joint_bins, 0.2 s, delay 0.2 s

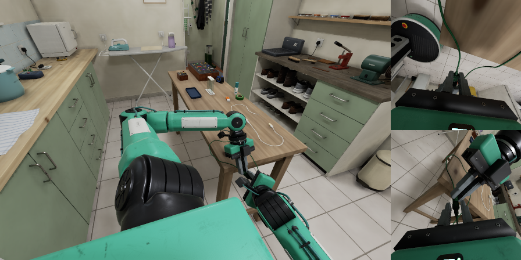R joints 53 -14 -87 88 22 -43 150, 396 409 36, 24 85 -47, 53 29 80, 23. L joints -35 72 30 118 98 -79 116, 396 449 31, 8 -44 -89, 98 17 1, 13. Torso joints 581. Camera 80 87 566, 24 76 -60, 95 -30 0

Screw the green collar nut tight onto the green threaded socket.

126 130 125 127 108 136 127 29 128 128 128 128 128 128 128 0 128
